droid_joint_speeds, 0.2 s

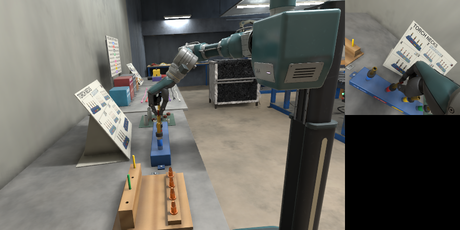R joints 82 49 -91 132 -139 85 -94, 467 -80 960, 5 0 -100, 100 1 5, 0, tips 15 39 124, 16 56 126, 6 44 70, -10 41 62, -22 40 56. Torso joints 698. Base. Camera 444 707 1180, -4 -96 -29, -100 5 -5

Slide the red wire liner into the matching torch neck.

[0.00, 0.00, 0.00, 0.00, 0.00, 0.00, 0.00, 1.00, 0.000, 0.000, 0.000, 0.000, 0.000, 0.000, 0.000, 0.000, 0.000, 0.000, 0.000, 0.000, 0.000, 0.000, 0.000, 0.000, 0.000, 0.000, 0.00]
